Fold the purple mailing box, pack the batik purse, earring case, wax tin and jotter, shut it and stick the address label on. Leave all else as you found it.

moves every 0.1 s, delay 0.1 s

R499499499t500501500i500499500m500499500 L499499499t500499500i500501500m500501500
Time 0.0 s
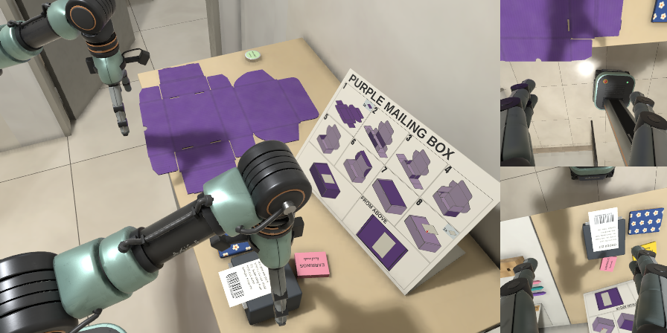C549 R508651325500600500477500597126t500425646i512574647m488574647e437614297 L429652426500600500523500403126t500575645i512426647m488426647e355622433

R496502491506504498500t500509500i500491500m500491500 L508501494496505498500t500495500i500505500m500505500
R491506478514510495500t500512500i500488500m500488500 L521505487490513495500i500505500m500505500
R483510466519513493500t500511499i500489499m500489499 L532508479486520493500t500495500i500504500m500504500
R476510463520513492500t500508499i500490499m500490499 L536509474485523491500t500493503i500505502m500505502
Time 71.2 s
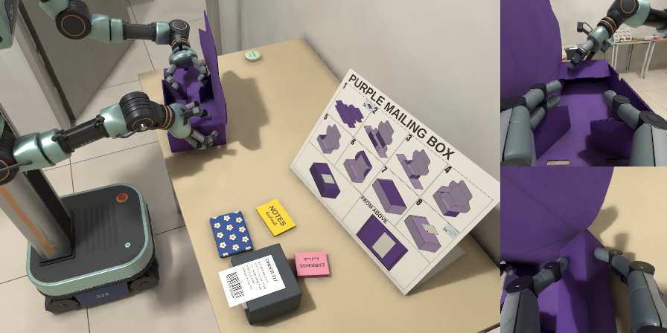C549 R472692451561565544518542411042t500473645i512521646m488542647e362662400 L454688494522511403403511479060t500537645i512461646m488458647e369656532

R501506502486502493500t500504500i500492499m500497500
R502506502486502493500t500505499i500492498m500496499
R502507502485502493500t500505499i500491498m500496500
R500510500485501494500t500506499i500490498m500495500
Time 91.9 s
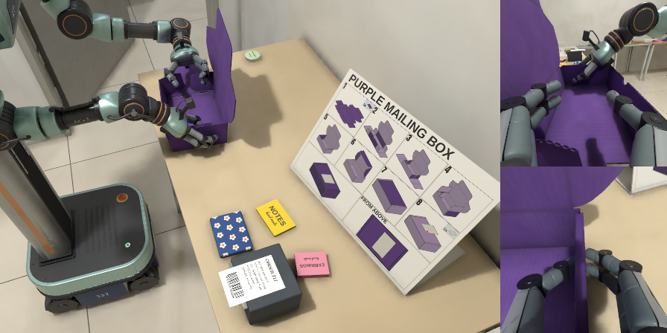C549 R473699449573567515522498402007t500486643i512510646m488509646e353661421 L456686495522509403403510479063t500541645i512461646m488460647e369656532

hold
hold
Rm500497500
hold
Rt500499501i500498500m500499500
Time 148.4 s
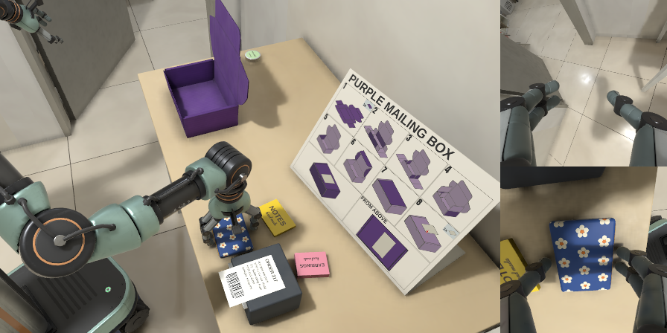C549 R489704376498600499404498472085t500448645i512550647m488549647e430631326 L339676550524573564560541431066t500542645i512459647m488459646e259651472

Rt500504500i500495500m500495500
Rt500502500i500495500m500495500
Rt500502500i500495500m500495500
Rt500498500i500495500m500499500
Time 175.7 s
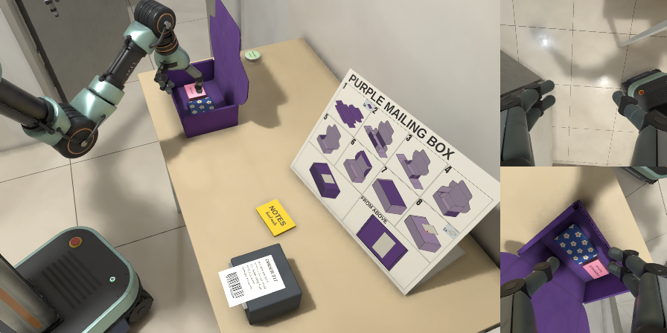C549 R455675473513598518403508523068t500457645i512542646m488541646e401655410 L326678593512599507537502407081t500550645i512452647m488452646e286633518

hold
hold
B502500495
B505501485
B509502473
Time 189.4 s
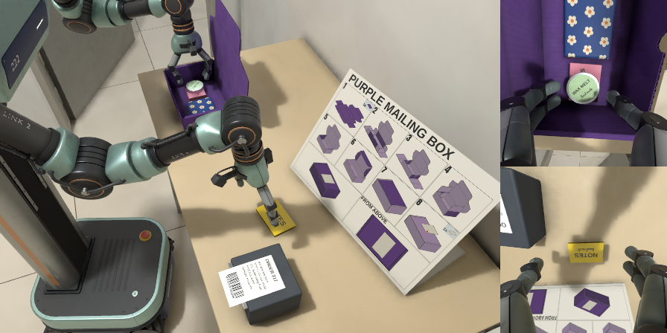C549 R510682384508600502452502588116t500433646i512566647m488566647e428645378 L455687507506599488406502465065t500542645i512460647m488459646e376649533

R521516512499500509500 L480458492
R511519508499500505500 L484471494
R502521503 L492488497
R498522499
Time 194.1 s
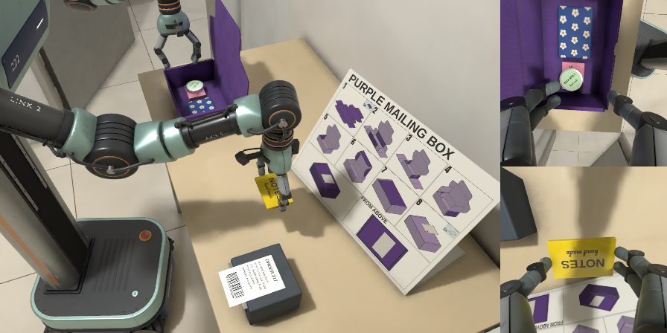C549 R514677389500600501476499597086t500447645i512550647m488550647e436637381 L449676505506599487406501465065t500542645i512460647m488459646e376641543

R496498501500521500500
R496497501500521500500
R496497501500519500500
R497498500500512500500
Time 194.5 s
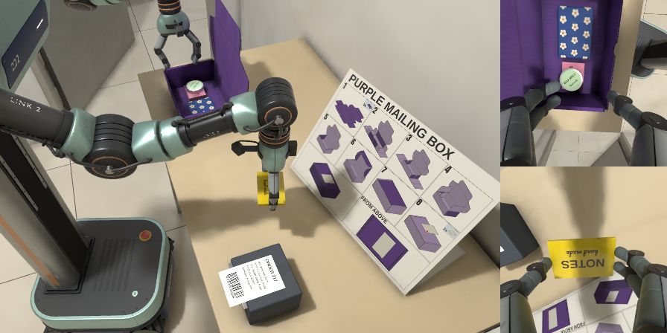C549 R512676389500600501508499600086t500447645i512550647m488550647e435638382 L449676505506599487406501465065t500542645i512460647m488459646e376641543

hold
hold
hold
hold
B497501503
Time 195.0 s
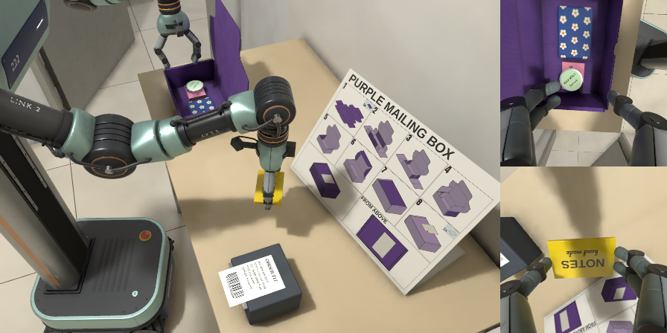C549 R512676389500600501512499599086t500447645i512550647m488550647e435638382 L449676505506599487406501465065t500542645i512460647m488459646e376641543

B489506514
B478512529
B466519543
B455523556
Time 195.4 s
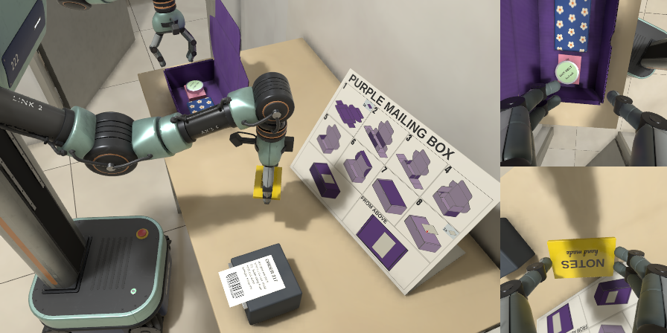C549 R509677400500600502507498600086t500447645i512550647m488550647e430639392 L440676512506599488409501460065t500542645i512460647m488459646e359640548

B447527565
B442529573
B441529574
B442528573
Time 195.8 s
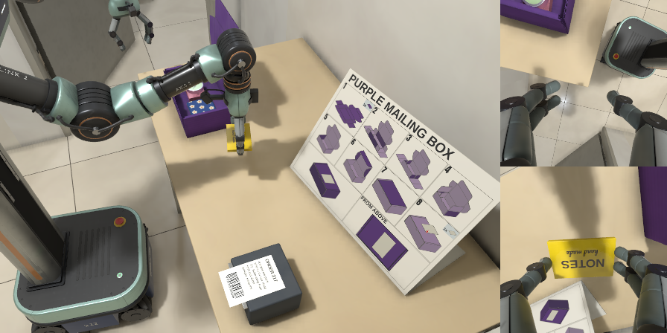C549 R487676440500600501488499599086t500447645i512550647m488550647e412639417 L399676537509599489418501443065t500542645i512460647m488459646e312640556

B446526568
R502501497501500500500 B452524562
B462520550
B474514535
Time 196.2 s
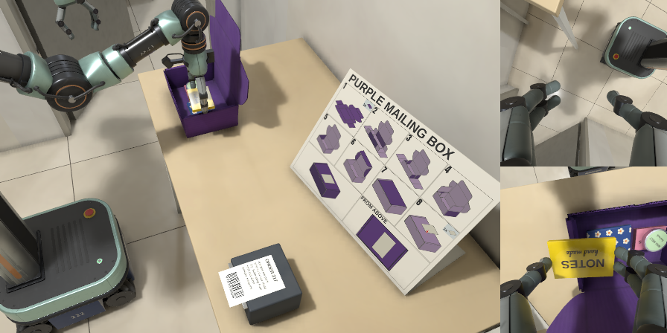C549 R461676472500600501470499595086t500447645i512550647m488550647e393638435 L355676551511599491430501429065t500542645i512460647m488459646e270641554

B485508520
hold
hold
hold
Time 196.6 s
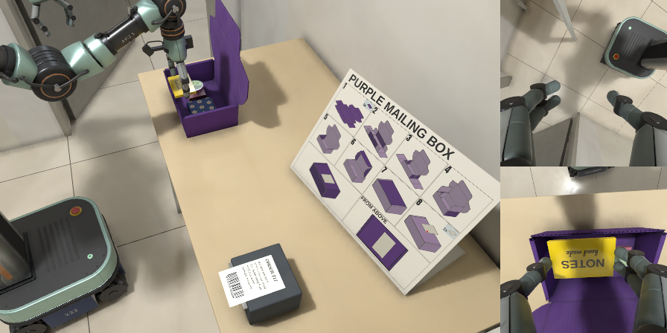C549 R454676480500600501465499594086t500447645i512550647m488550647e390638438 L344676554512599492434502425065t500542645i512460647m488459646e263642552

hold
hold
hold
hold
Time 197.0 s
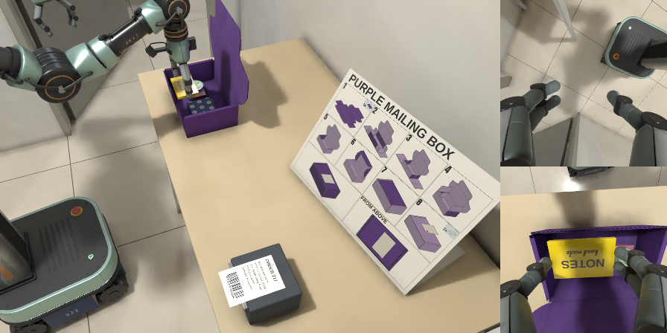C549 R454676480500600501465499594086t500447645i512550647m488550647e389639438 L345676554511599492433501425065t500542645i512460647m488459646e262641553

L501499499
hold
hold
R511519502
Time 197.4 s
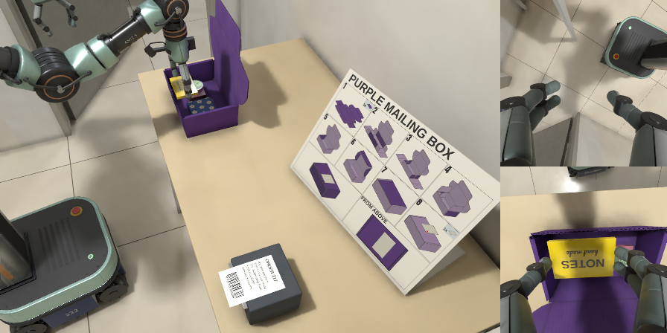C549 R454676480499600501465498594086t500447645i512550647m488550647e389639438 L345676554511599492433501425065t500542645i512460647m488459646e262641553

R521538504
R521544503
R514538502
R506531501
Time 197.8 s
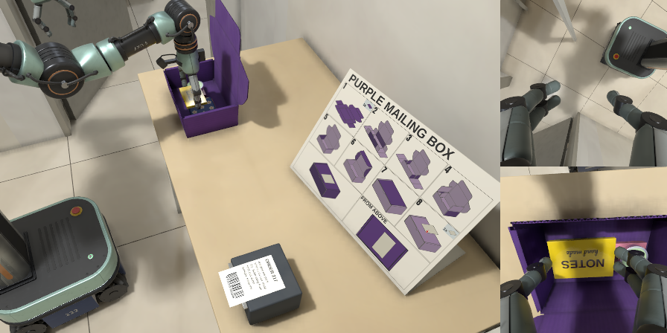C549 R461690482499600501465499594086t500447645i512550647m488550647e395634437 L345676554511599492433501425065t500542645i512460647m488459646e262641553

R501525500
R499513499
Rt500506500i500495500m500496500
R500500498t500502500i500498500m500499500
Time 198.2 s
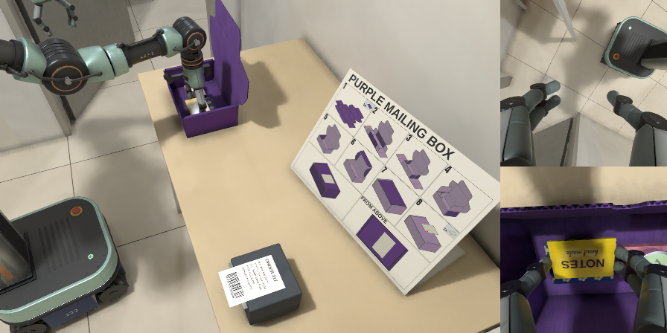C549 R462699482499600501465499594086t500447645i512550647m488550647e396633437 L345676554511599492433501425065t500542645i512460647m488459646e262641553

Rt500499500i500501500m500501500
Rt500498500i500502500m500502500
Rt500497500i500504500m500504500
Rt500496500i500505500m500505500
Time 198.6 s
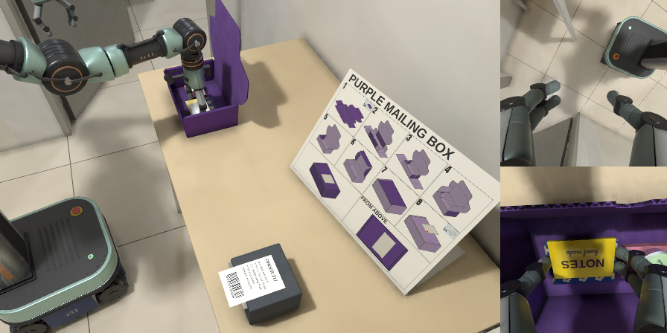C549 R462699482500600501465498594090t500445645i512552647m488552647e396633437 L345676554511599492433501425065t500542645i512460647m488459646e262641553

R499499499t500496500i500506500m500505500
Ri500504500m500504500
Rt500499500
hold
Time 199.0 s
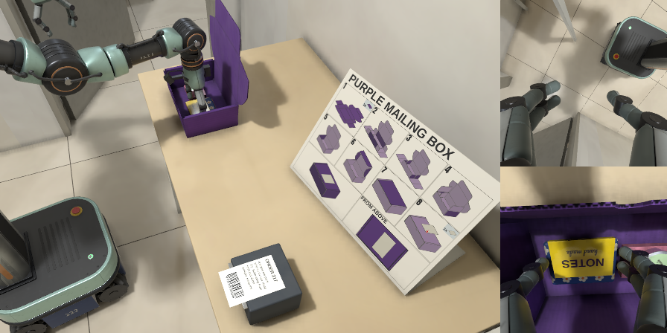C549 R462699482500600501465498594099t500441645i512557647m488558647e396633437 L345676554511599492433501425065t500542645i512460647m488459646e262641553

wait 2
R499493499 L506497492495502497500t500504500i500496500m500496500
R499487499 L513496485489505493500
R499484499 L517496482486507492500
R498484498 L518496482485507491500
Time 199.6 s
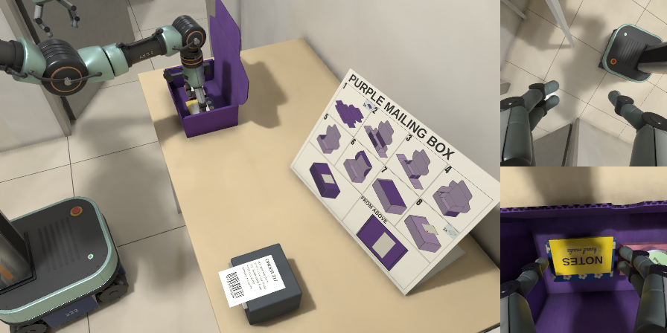C549 R462695482500600502465498594099t500441645i512557647m488558647e396634437 L349675549517596479429497429072t500545645i512457647m488456647e263641553

R496478497 L526495477481507486500
R492471496 L533494473477507482500
R485461494 L537494473475505478500
R481457490501503501500t500506500i500496500m500496500 L539494477475503476500
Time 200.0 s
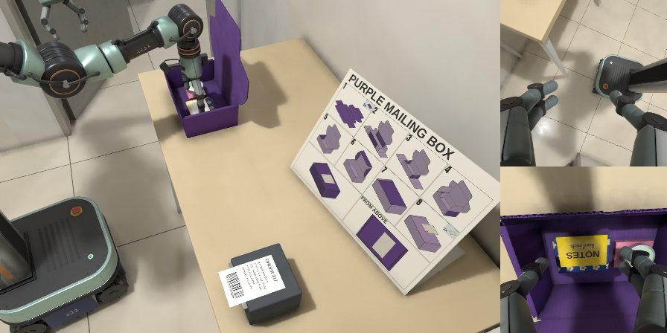C549 R460686481500600502465498594099t500441645i512557647m488558647e392637437 L361673540531582453422494437072t500545645i512456647m488456646e267645550

R489465483509516502500t500513500i500488500m500488500 L538494483476500476500
R501476476517530504500t500512500i500488500 L537494488478497476500
R507485471520536507500i500488500m500488500 L523496493487497485500
R505485470521536509500t500504500i500488500m500488500
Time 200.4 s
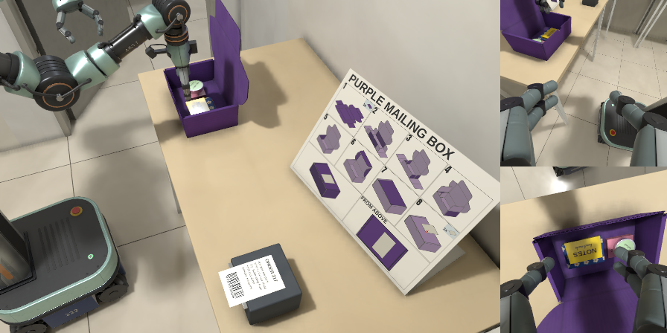C549 R457673475500599517492483598077t500453646i512547647m488547647e392643425 L376670533554549432422499438072t500545645i512456647m488456646e272651543

R499485473521534511500t500503500i500489500m500489500 L500499499
R493484475521533513500t500506500i500495500m500495500 L498500500
R487485477520530516500t500508500i500496500m500496500
R482485479518527518500t500504500i500498500
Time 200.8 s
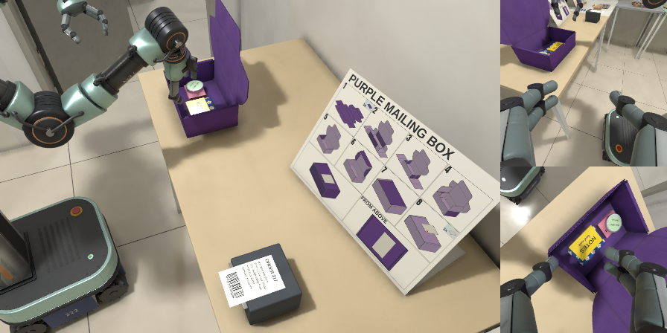C549 R456667465500589545541459581061t500458646i512536647m488537647e392649401 L377670533555547431422500438072t500545645i512456647m488456646e272651543

R476486482517524521500t500505500
R469485484516522525500i500497500m500497500
R461485486515519528500t500510499i500492499m500492499
R455485487513516531500t500501500i500501500m500500499
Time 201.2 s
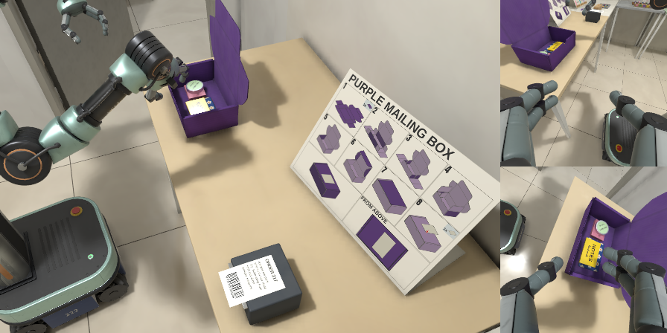C549 R443660458491573567580465548049t500466645i512532647m488532647e387649378 L377670533555547431422500438072t500545645i512456647m488456646e272651543

R449486489510513534500t500499500i500502500m500502500
R448486490507511535500i500504500
R464491494504506524500
R486496497502502510500
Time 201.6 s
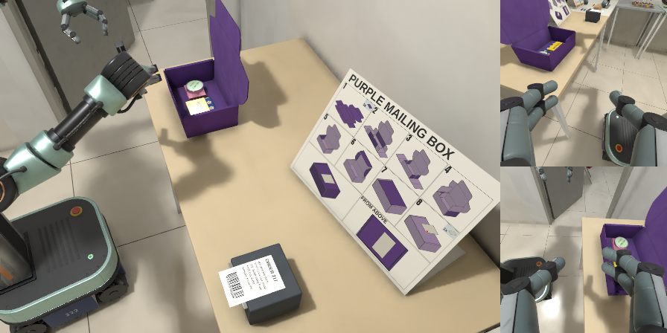C549 R424655454475559577595499532052t500465645i512534646m488534647e380644361 L377670533555547431422500438072t500545645i512456647m488456646e272651543

R497499500
hold
hold
hold
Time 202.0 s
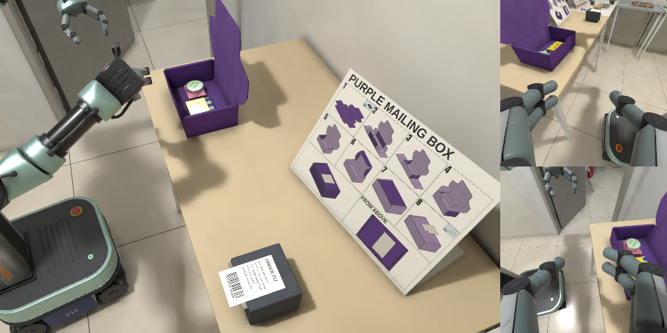C549 R423655454474558577595501532052t500465645i512535646m488534647e380644360 L378670533555547431422500438072t500545645i512456647m488456646e272651543

L498499499
hold
hold
hold
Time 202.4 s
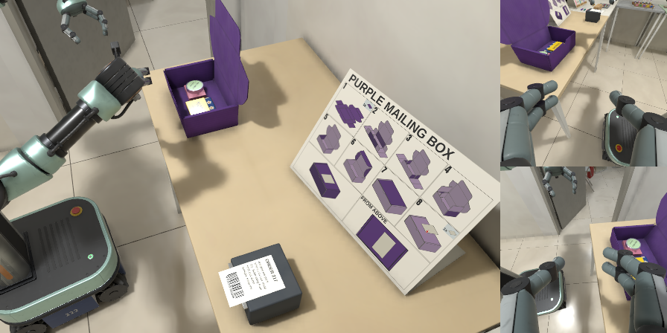C549 R423655454473558577595500532052t500465645i512535646m488534647e380644360 L377670533555547431422500438072t500545645i512456647m488456646e272651543

B503499499
B513496495
B527492489
B540488483
B551484479
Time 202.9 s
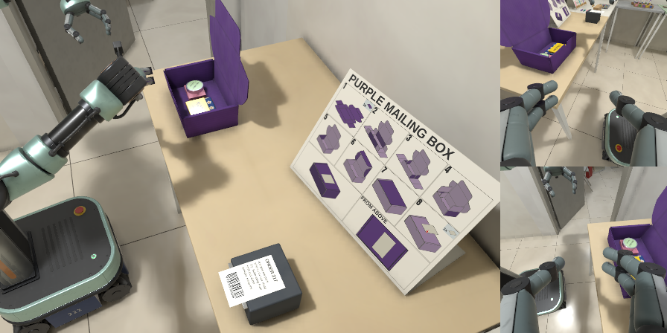C549 R432654453476558578596500529052t500465645i512535646m488534647e387644360 L388670533553547430420500440072t500545645i512456647m488456646e284651546

B558482476
B560481475
B559482475
L496498499 B555483477
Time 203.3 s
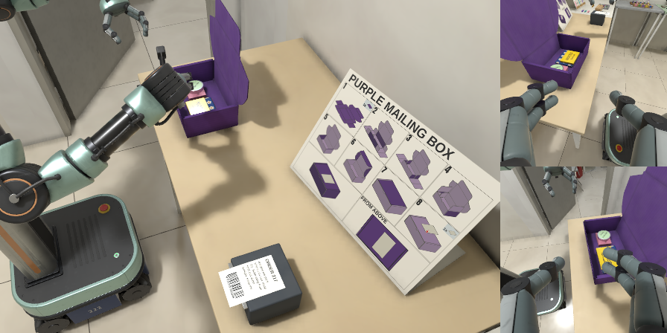C549 R456655449480558579597501524052t500465645i512535646m488534647e407644359 L417670532548547427417500445072t500545645i512456647m488456646e317651551

B546486481
B536489485
B523493490
hold
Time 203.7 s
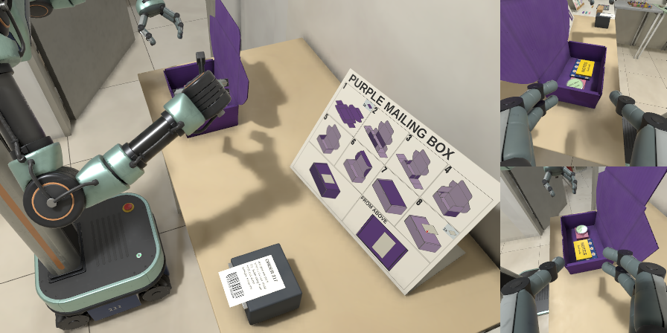C549 R475655444485557580598501518052t500465645i512535646m488534647e418644357 L441670529544548424414500449072t500545645i512456647m488456646e337651554

hold
hold
hold
hold
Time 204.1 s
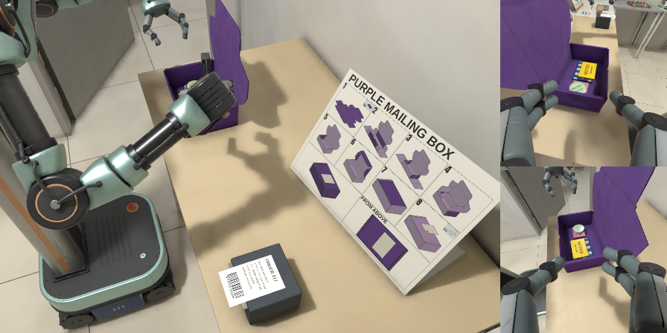C549 R474654444485558580598500518052t500465645i512535646m488534647e418644357 L439670529545547424414500449072t500545645i512456647m488456646e337651554

hold
hold
hold
hold
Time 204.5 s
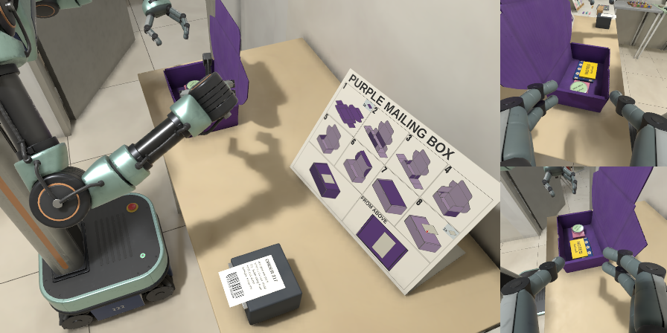C549 R475655444485558580598500518052t500465645i512535646m488534647e419644357 L441670529544547424414500449072t500545645i512456647m488456646e338651554

hold
R499500500 L499500500
R502499502501500500500 L501502500498501499500
R522491507505500503500 L511512496492505494500
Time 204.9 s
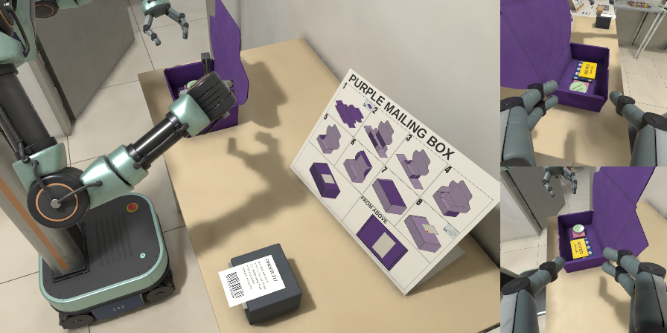C549 R475655444485558580598500518052t500465645i512535646m488534647e419644358 L440670529544547424414500449072t500545645i512456647m488456646e338651554

R542483513510499506500 L522522489486509488500
R549479520513497507500 L527527477482512484500
R542480524513495507500 L527526467481512483500
R531480529513493507500 L517518471485509487500
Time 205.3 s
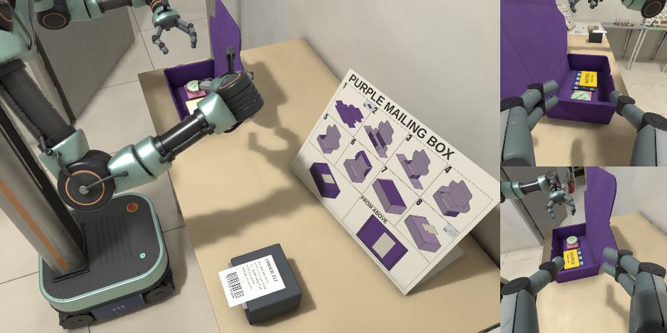C549 R490649451478544587598506521052t500465645i512535646m488534647e433646377 L449679522539523411408506461072t500545645i512456647m488456646e356658540

R523478535514490507500 L505507484493504493500
R514481532512491505500
R505490517506495502500
R500497504
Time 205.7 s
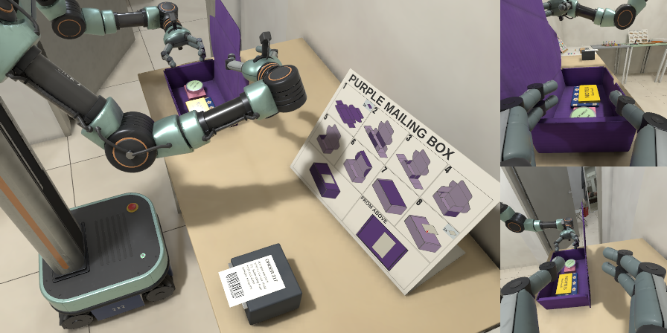C549 R499641463464526590593509535052t500465645i512535646m488534647e444642393 L452682516536510407407511465072t500545645i512456647m488456646e360659537

hold
hold
hold
hold
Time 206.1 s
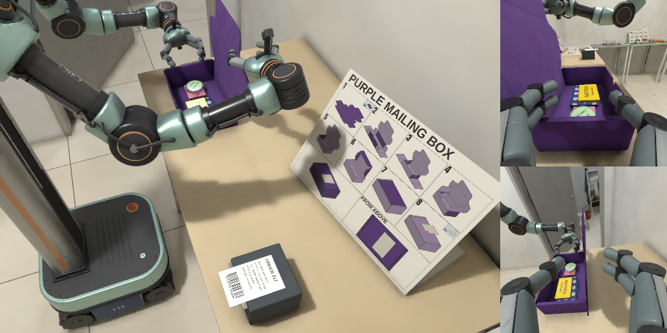C549 R499641463464525590593509535052t500465645i512535646m488534647e444642393 L452682516536510407407510465072t500545645i512456647m488456646e360659537

L500500501
hold
L500499500
hold
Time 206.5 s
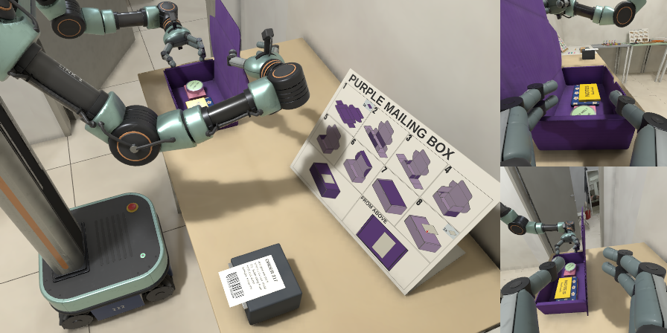C549 R499641463464526590593509535052t500465645i512535646m488534647e444642393 L452682516536510407407510465072t500545645i512456647m488456646e361659537

hold
R493499516 L499507500
R487499531t500503500i500497500m500497500 L499515500
R484499538t500504500 L499518498
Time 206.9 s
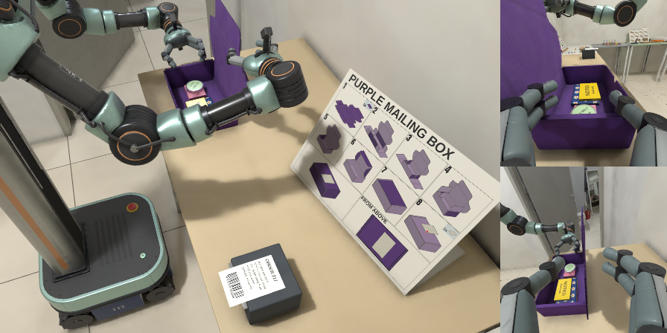C549 R496641471464526590593509535050t500466645i512533646m488533647e443643397 L452686516536510407407511465072t500545645i512456647m488456646e362658537

R487499531t500503500m500497500 L500514496
R492499518t500505500i500495500m500495500 L499511496
Rt500505500m500495500
Rt500505500i500495500m500495500
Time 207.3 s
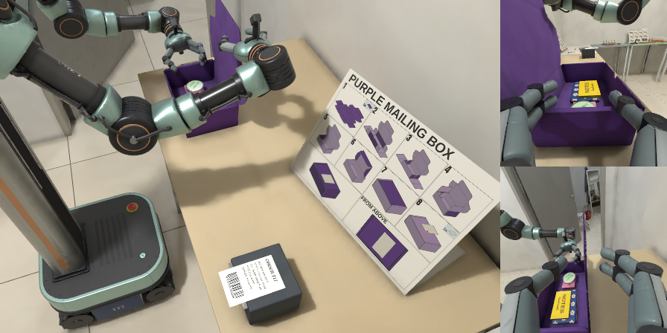C549 R493641478464526590593509535039t500472645i512529646m488528647e441645403 L452686516535510407407510466072t500544645i512456647m488455646e363658537

R502500499t500505500i500495500m500495500 Lm500501500
Rt500505500i500495500m500495500 Lt500501501
Rt500505500i500495500m500495500 Lt500501501m500501501
Rt500505500i500495500m500495500
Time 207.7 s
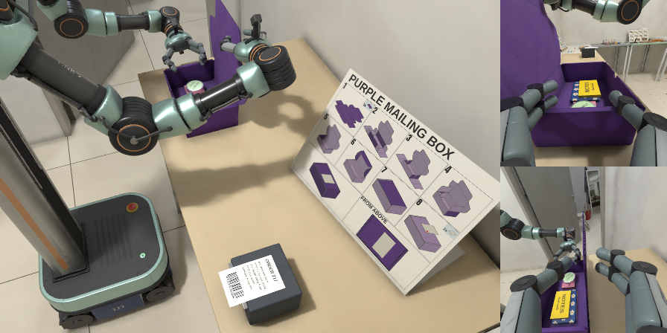C549 R493641478464526590593509535029t500477645i512524646m488522647e441645403 L452686516535510407407510466072t500545645i512456647m488455646e363658537

R501500500t500505500i500495500m500495500
Rt500505500i500495500m500495500 Lm500502500
Rt500505500i500495500m500495500
Rt500505500i500495500m500495500
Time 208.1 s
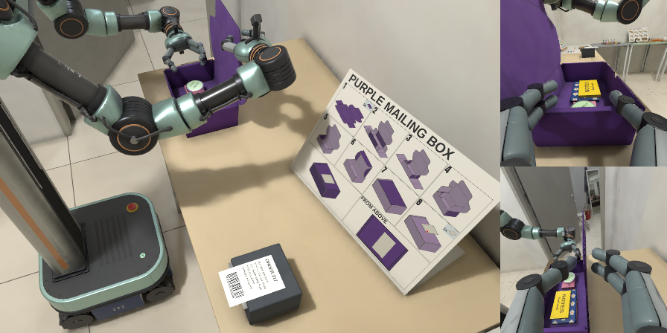C549 R494641478464526590593509535016t500484645i512517646m488516647e441645403 L453686516535510407407510466073t500545646i512456647m488456647e364658537

Rt500505500i500495500m500495500
Rt500505500i500495500m500495500 Lt500501500
Rt500505500i500495500m500495500
Rt500505500i500495500m500495500
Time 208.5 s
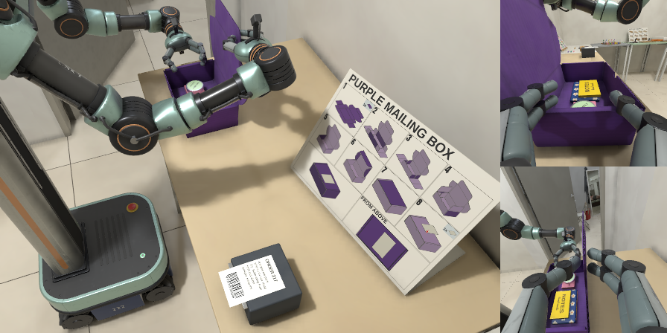C549 R494641478464526590593509535005t500489645i512512647m488511647e441645403 L453686516535510407407510466073t500546645i512456647m488456647e364658537

Rt500505500i500495500m500495500
Rt500504500i500495500m500497500
Rt500501500i500499500
Rt500506497i500496498m500494497
R500500500501500498500t500512494i500492496m500490495
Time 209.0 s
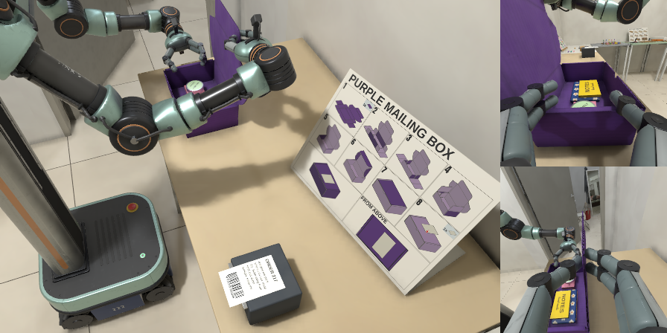C549 R494641477464526590593509535000t500492646i512509647m488509647e441645403 L453686516535510407407510466073t500546645i512456647m488456647e363658537

R495501498505500487500t500515492i500489495m500487494
R491501496509500476500i500489495 Lt500500501
R488502494511500469500i500488495
R488503494512500468500
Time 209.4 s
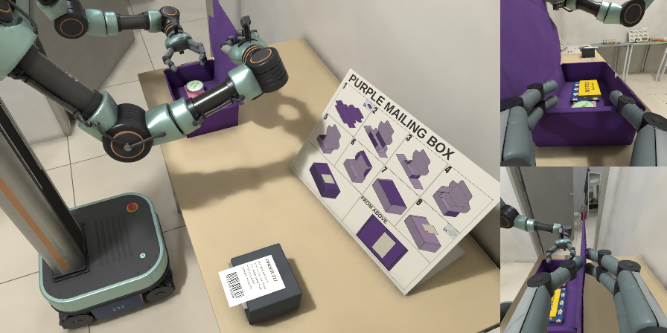C549 R490641477471525592592479534000t500493645i512510647m488506646e435649399 L452686516535510407407510466072t500545646i512456647m488455647e363658537

R489506495512500468500i500486494m500491496
R490509495512500467500
R491511495512500467500
R492513496512500467500 Lt500501500m500502500
